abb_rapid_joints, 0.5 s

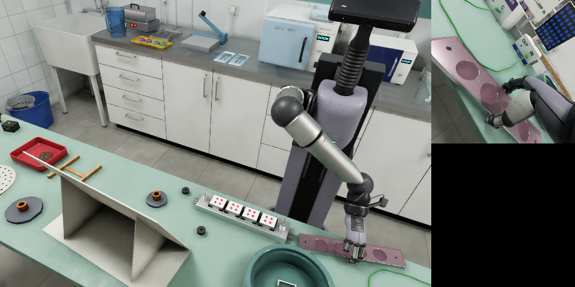R joints 113 0 59 105 63 56 -75, 438 152 13, 0 0 -100, 97 25 0, 51, tips 12 6 105, 20 69 105, 5 70 105, -9 34 56. Torso joints 728. Base. Camera 1069 -37 765, -73 -31 -61, -42 91 5
MoveAbsJ [113.1,-0.4,58.7,104.9,63.0,56.4,-75.4], vmax, fine, tool0;
g_MoveTo 50.8;
Set_thumb [12.4,6.2,104.6];
Set_index [20.2,69.3,105.0];
Set_middle [5.4,69.8,105.1];
Set_ring [-8.7,33.9,55.6];
Set_torso [728.0];
Set_base [0.0,0.0,0.0];

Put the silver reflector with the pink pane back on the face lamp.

MoveAbsJ [114.5,0.2,59.6,105.4,64.9,56.6,-77.0], vmax, fine, tool0;
g_MoveTo 34.7;
Set_thumb [13.4,24.5,102.7];
Set_index [19.3,60.6,104.3];
Set_middle [5.5,62.1,103.4];
Set_ring [-8.7,34.0,52.2];
Set_base [0.0,0.1,0.0];
